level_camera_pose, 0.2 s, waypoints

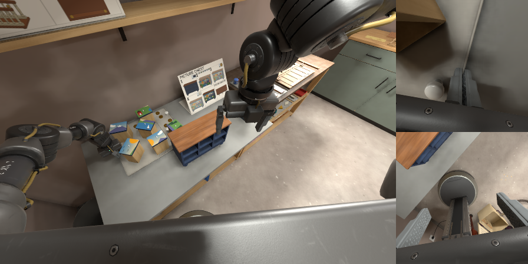R 120 318 246, 0 100 0, 100 0 8, 110. L -501 780 388, 0 100 1, -80 1 -60, 3. Base. Camera 796, 0 81 59, 100 0 0
R530579311500600500600500508110 L375695347500600501420501440003 B500500500

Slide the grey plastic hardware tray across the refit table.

L370695343500600500420500440000
